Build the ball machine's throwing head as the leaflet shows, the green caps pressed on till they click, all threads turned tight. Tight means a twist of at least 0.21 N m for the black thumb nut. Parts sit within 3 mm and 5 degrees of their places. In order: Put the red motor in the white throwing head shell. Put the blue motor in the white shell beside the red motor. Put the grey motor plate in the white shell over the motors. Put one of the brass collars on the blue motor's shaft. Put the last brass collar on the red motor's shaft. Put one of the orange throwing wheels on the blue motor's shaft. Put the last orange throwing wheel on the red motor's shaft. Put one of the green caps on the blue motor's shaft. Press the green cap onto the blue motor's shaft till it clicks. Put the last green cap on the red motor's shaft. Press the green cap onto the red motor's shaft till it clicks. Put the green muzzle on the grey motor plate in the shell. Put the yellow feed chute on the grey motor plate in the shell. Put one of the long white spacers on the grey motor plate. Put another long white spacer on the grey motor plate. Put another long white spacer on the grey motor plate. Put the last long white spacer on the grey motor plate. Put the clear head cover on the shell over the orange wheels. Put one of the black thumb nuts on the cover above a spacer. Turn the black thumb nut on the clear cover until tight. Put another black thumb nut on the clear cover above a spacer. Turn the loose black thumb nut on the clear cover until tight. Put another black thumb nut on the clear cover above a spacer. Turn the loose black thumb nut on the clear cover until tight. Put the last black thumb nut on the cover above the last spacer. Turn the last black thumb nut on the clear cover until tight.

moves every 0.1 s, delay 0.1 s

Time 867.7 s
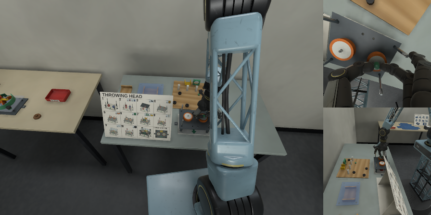C552 R572691389503600501596497527012t500480658i530594676m500515660r470596676e540520342

hold
hold
hold
hold
Rt500501499m500497498
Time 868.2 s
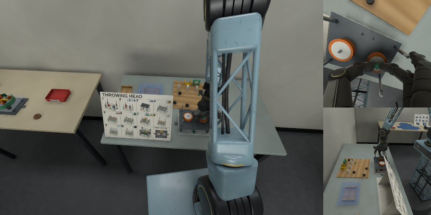C552 R573692389503600501596497527012t500480658i530594676m500515660r470596676e541520343

Rt500500501m500499500
Rt500499500m500501500
Rt500499500
Rt500499500m500501500
Rt500498500m500501500
Rt500494500i500502499m500506500r500502499
Rt500493500i500515492m500507500r500515492
Rt500496500i500520489m500505500r500517490
